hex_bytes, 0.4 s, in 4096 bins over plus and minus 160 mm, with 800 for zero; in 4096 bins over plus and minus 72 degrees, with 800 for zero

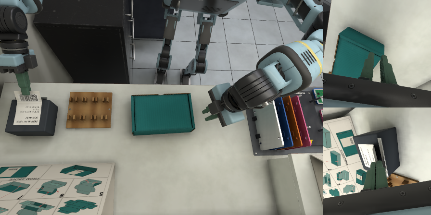R -371 616 252, 2 71 -71, -3 71 70, 0. L 211 591 183, -21 98 -1, 32 5 -94, 14. Base. Camera 724, 10 94 32, 99 -10 0

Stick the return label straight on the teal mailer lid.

77E61B74D800800800FFF800800800800800800DEB800800800
